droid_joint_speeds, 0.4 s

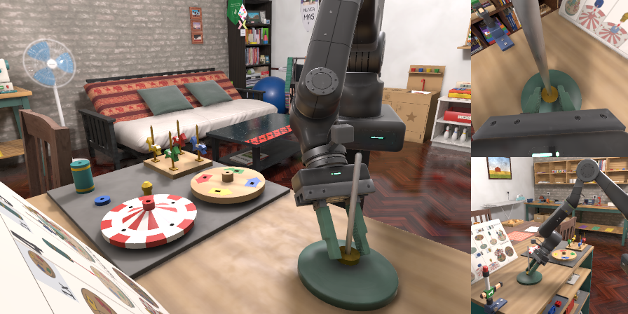R joints 10 60 77 75 25 78, 693 -34 44, 60 31 -74, 46 -89 0, 33. Torso joints 491. Base. Camera 1096 -72 325, -89 -29 -34, -30 95 -3

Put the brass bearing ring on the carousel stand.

[0.01, 0.05, -0.02, 0.06, 0.00, -0.07, 0.75, 0.000, 0.000, 0.000, 0.000]
